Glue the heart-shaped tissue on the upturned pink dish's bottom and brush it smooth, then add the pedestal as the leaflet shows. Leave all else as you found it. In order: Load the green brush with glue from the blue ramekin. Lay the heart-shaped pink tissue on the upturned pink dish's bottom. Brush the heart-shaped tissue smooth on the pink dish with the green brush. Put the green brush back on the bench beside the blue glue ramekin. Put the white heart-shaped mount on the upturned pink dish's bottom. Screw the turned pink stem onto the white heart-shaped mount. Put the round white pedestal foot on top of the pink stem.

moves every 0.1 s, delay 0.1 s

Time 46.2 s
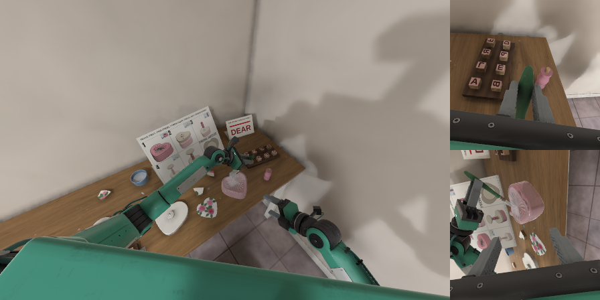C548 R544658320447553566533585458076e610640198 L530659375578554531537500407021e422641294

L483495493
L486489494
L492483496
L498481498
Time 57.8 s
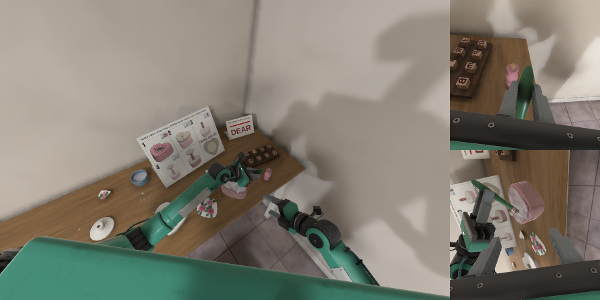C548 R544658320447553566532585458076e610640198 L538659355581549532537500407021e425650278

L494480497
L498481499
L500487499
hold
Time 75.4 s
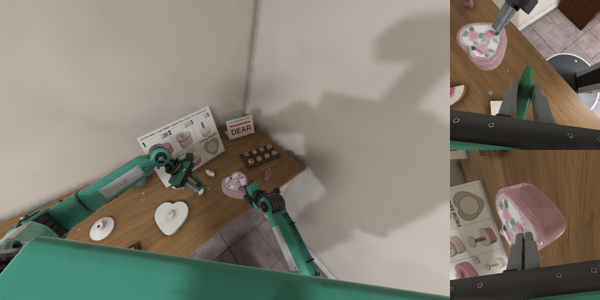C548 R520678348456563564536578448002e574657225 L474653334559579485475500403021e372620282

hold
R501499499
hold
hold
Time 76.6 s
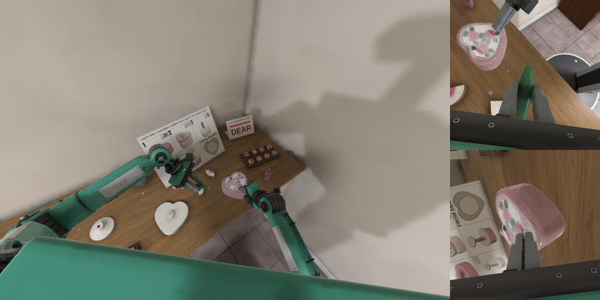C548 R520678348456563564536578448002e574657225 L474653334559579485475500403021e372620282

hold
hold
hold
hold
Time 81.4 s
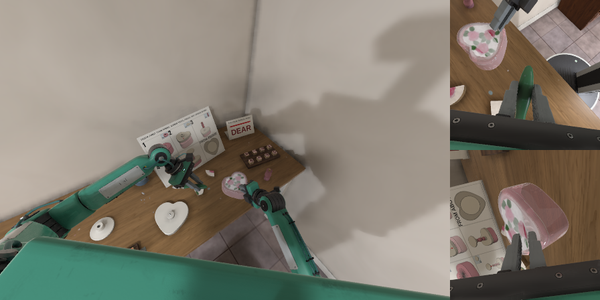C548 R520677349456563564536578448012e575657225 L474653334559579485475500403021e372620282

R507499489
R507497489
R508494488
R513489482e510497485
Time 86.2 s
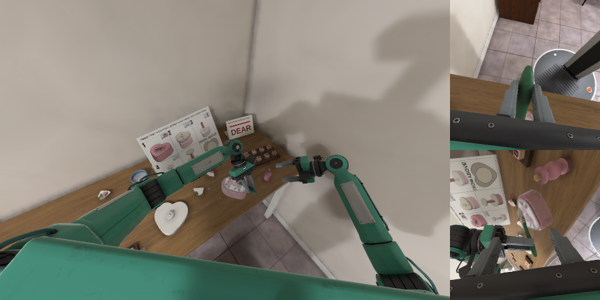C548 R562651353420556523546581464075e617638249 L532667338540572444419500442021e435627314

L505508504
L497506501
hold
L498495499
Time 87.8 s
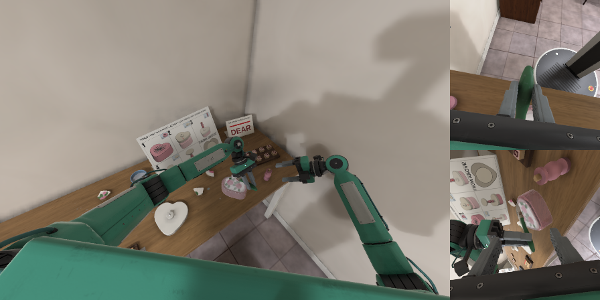C548 R562651353420556523546581464075e617638248 L531667340540573444419500442021e434625315

L481502484
L488507491
L495509498
L499507500
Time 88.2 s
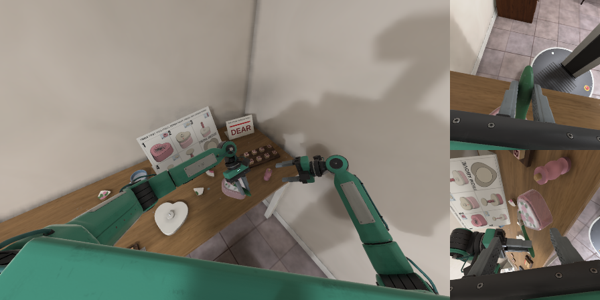C548 R562651353420556523546581464075e617638249 L524668335540572444419500442021e426628311

L499502500
L499495500e502501500
L498490498e501501500
L498492490
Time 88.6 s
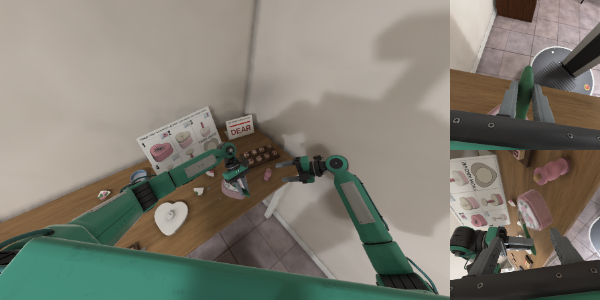C548 R562651353420556523546581464075e617638248 L523669335540572444419500442021e426628311

L497498484
L498504488
L498508496
L498507500
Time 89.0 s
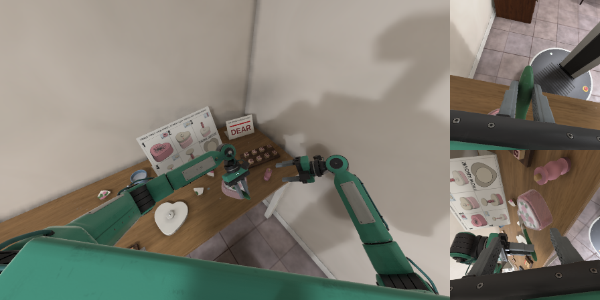C548 R562651353420556523546581464075e617638249 L523668331540572444419500442021e424630309

L498502501
L499495500
L499490499
L499492499
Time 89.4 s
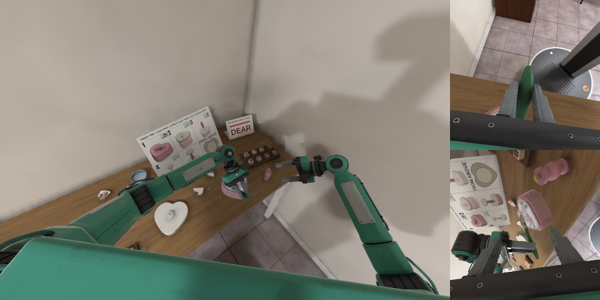C548 R562651353420556523546581464075e617638248 L523669331540572444419500442021e424630309

hold
hold
L516498503
L531498506
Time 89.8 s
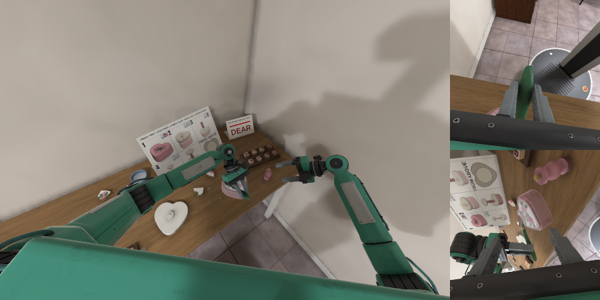C548 R562651353420556523546581464075e617638248 L523667331540572444419500442021e424630309

L525503504
L509509499
L501507496
R497498499 L501502493
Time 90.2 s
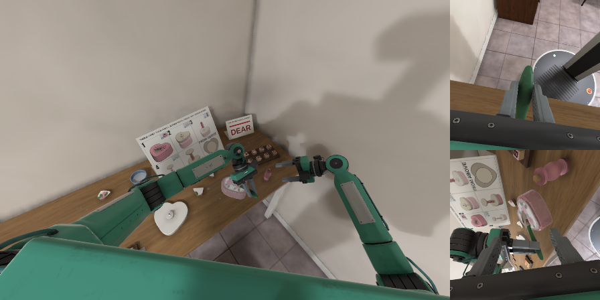C548 R561651353420556523546581464075e616638248 L532669333540572444419500442021e432629311

L505500489
L508500487
L509500485
L509499484
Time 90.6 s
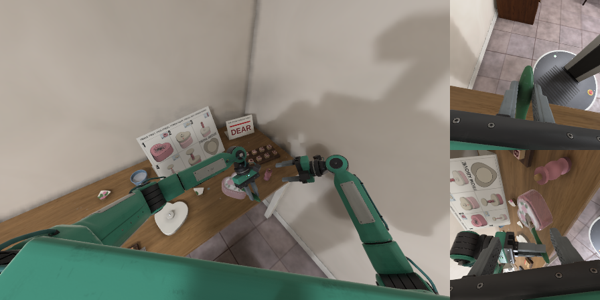C548 R562651353420556523546581464075e617638249 L535670329540573444419500442021e434630310

L509499485
L509499485e508506493
L509500485
L509499486
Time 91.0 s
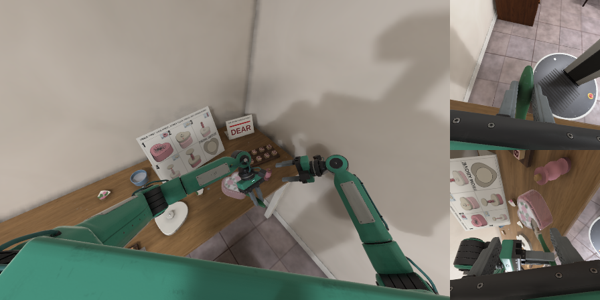C548 R562651353420556523546581464075e617638249 L539670323540573444419500442021e436632308

L507493488
L505488491
L502491495
hold
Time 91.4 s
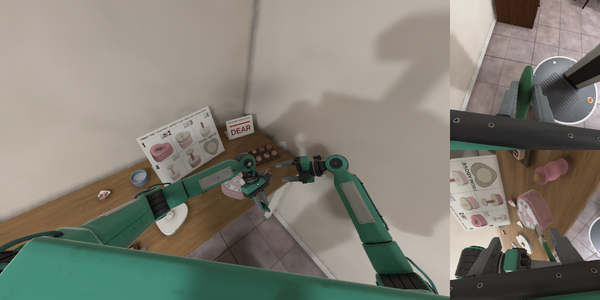C548 R562651353420556523546581464075e617638249 L542668318540572444419500442021e437633307

hold
L487497509
L475495520
L471496525
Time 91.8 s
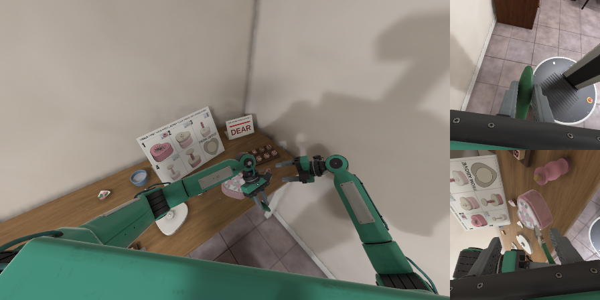C548 R562651353420556523546581464075e616638249 L541667319540572444419500442021e436633308

L471499525
L472502524
L474503522
L485506512
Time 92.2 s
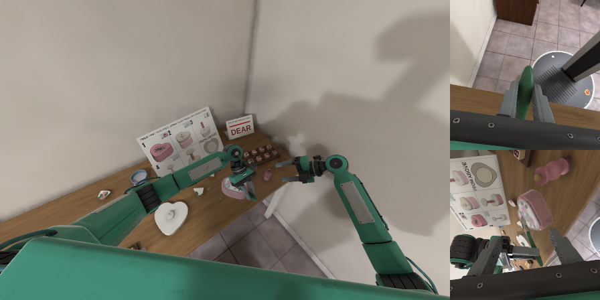C548 R562651353420556523546581464075e617638249 L529667330540572444419500442021e429629310

L496510502
L501507495
L503502493
L506500490
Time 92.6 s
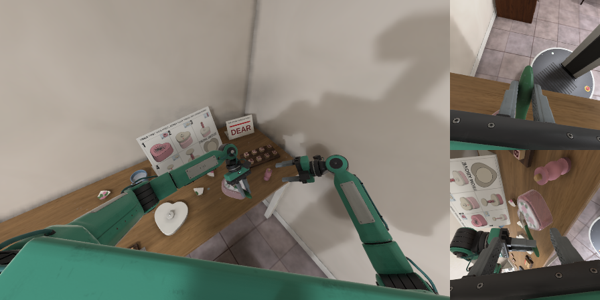C548 R562651353420556523546581464075e617638248 L525670333540572444419500442021e427629310

L508500487e506506495
L509499485
L510499484
L509500484
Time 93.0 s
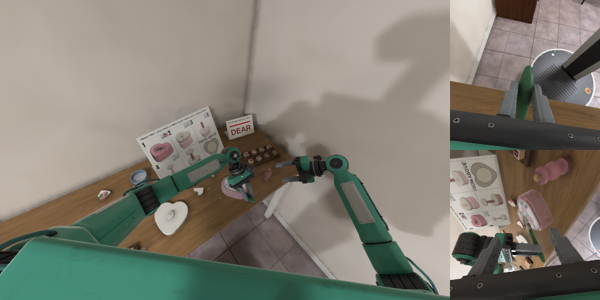C548 R562651353420556523546581464075e617638249 L529670328540573444419500442021e429631309

L509500484
L509499485
L509499485
L509500484
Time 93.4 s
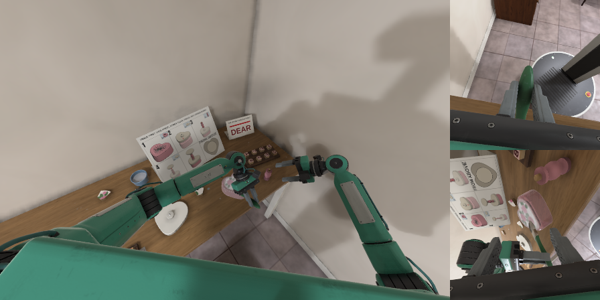C548 R562651353420556523546581464075e617638249 L533670322540573444419500442021e430633307

L509499485
L507493487
L505488490
L502491495
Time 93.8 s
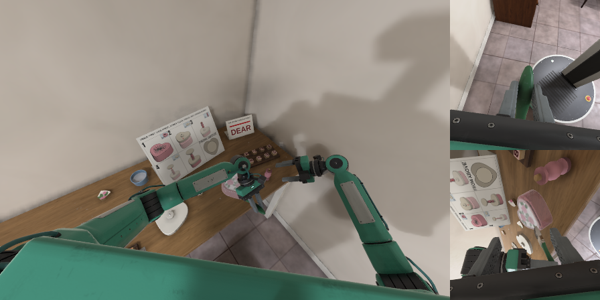C548 R562651353420556523546581464075e617638249 L537669316540572444419500442021e432634305

hold
hold
hold
L495497515
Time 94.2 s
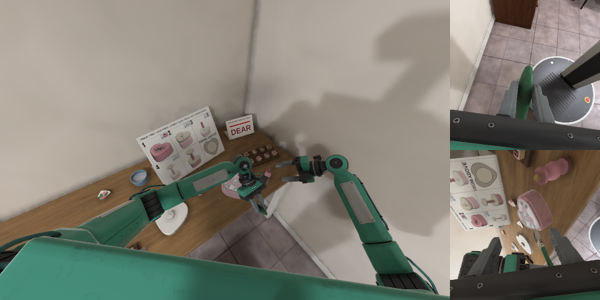C548 R562651353420556523546581464075e617638249 L538667315540572444419500442021e432634306

L492496532
L491497538e508488513
L492498538e509489512
L492500537
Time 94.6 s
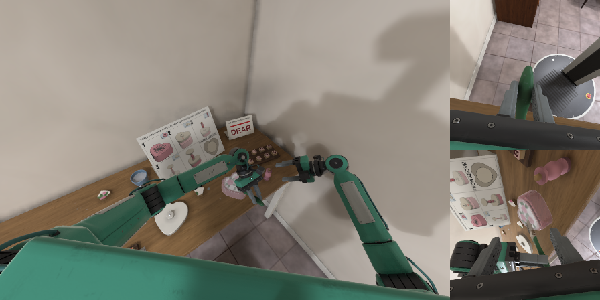C548 R562651353420556523546581464075e617638249 L536666326540572443419500442021e434631310

L493502534
L496507519
L498510504
L501507496
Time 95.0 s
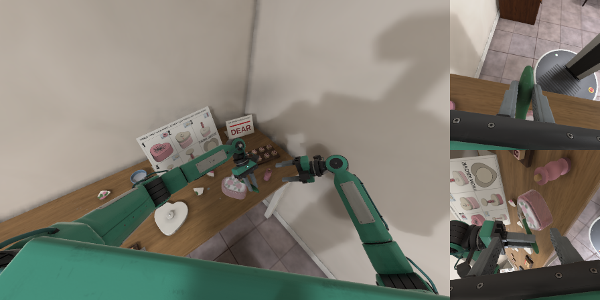C548 R562651353420556523546581464075e617638248 L533668339540572443418500442021e437626314

L503502493
L505499489
L508499486
L509500485
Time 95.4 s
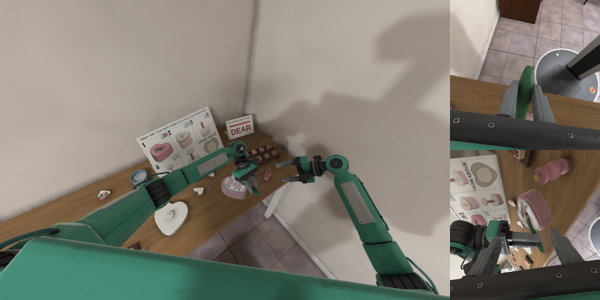C548 R562651353420556523546581464075e617638249 L535670337540573444419500442021e438627313

L509500485
L509499484
L509499484
L509499485
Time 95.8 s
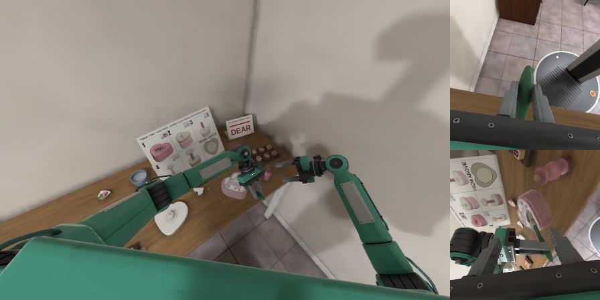C548 R562651353420556523546581464075e617638249 L540670331540573444419500442021e439629311

L509499485
L509500484
L509499485
L507493487
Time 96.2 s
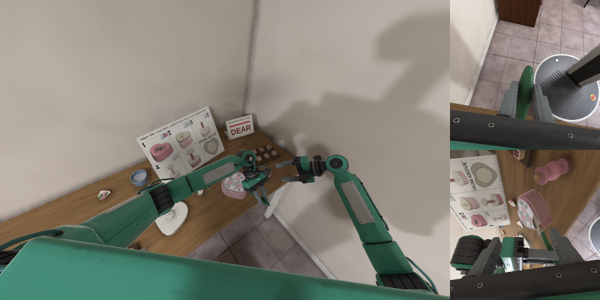C548 R562651353420556523546581464075e617638249 L544670324540573444419500442021e441631310

L503488494
L494489514e502495505
L485493535
L481498543
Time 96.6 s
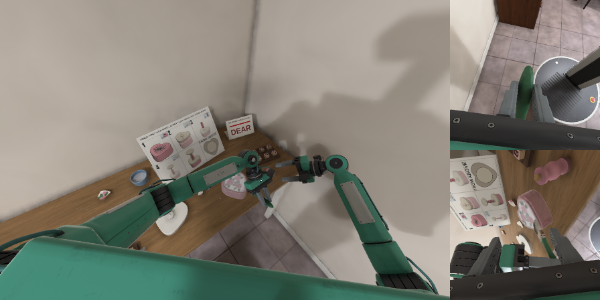C548 R562651353420556523546581464075e617638249 L545667324540573444419500442021e442630310

L482502541
L489507524
L497509505
L502507495
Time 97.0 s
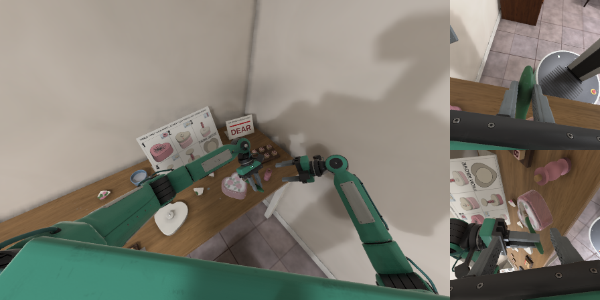C548 R562651353420556523546581464075e617638248 L539668340540572443419500442021e442625315

L503502492
L505500489
L507500487
L509499485
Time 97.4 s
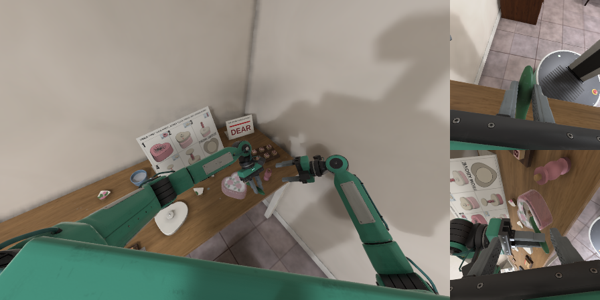C548 R562651353420556523546581464075e617638249 L541670337540573444419500442021e443626314

L510499484
L510500484
L509499485
L507493487
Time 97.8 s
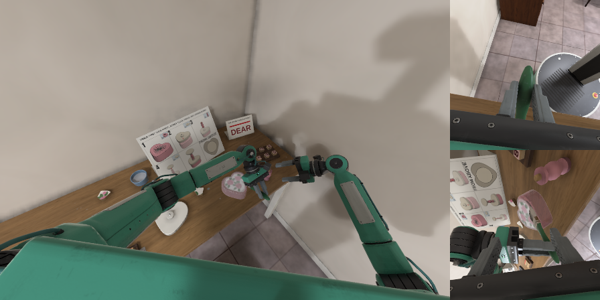C548 R562651353420556523546581464075e617638249 L545671331540573444419500442021e444628312

L502488490
L485489496e488503497
L468493500
L460497501
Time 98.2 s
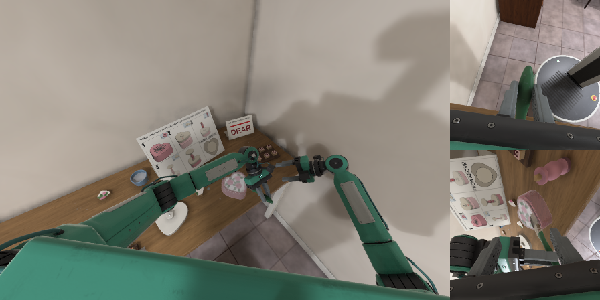C548 R561651353420556523546581464075e616638249 L545667327540573444419500442021e442629311

L460500501
L461501502
L464503502
L478507499
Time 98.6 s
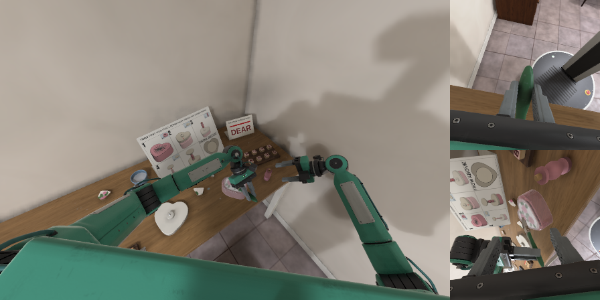C548 R562651353420556523546581464075e617638249 L528667328540573444419500442021e427630309

L494510497
L502507496
L504502494
L506500490
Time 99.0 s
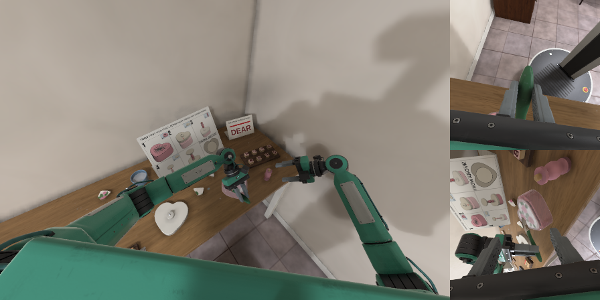C548 R562651353420556523546581464075e617638249 L523671328540572444419500442021e423631308

L508500486
L509500484
L509500484e507507494
L510500484
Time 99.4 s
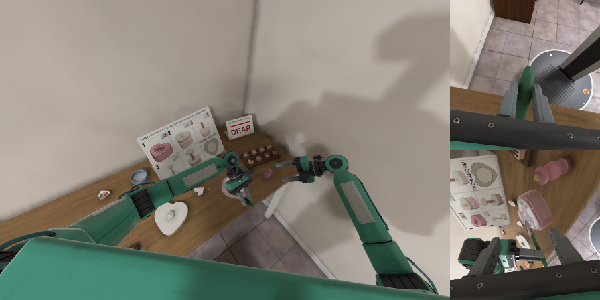C548 R562651353420556523546581464075e617638249 L526671323540573444419500442021e425632306

L510499484
L507493487
L504488491
L502491495
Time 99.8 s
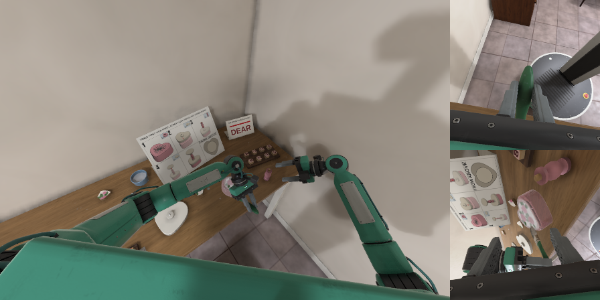C548 R562651353420556523546581464075e617638249 L531670316540573444419500442021e426635304

hold
hold
hold
L494498509
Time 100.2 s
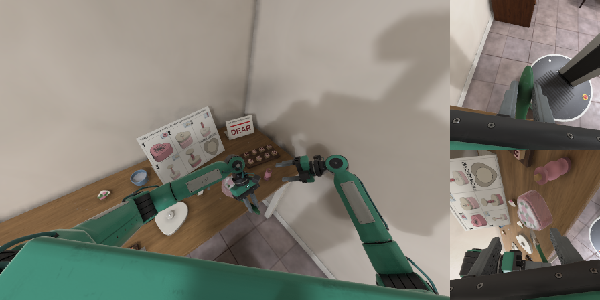C548 R562651353420556523546581464075e617638249 L532668315540572444419500442021e427634304

L488498520
L485499525
L485502523
L490506514
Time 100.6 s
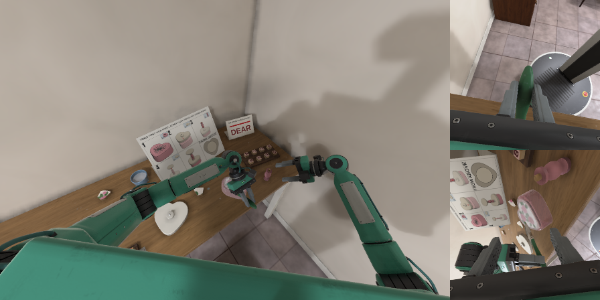C548 R562651353420556523546581464075e617638249 L528668323540572444419500442021e425632307

L496508505
L499507500
L499502499
L499495499
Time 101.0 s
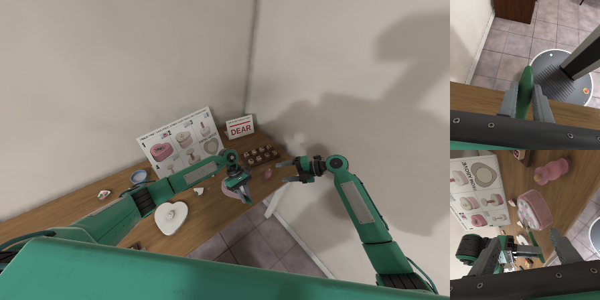C548 R562651353420556523546581464075e617638249 L525671327540572444419500442021e425631308

L500490499
L502491496
L503497493
L502504494
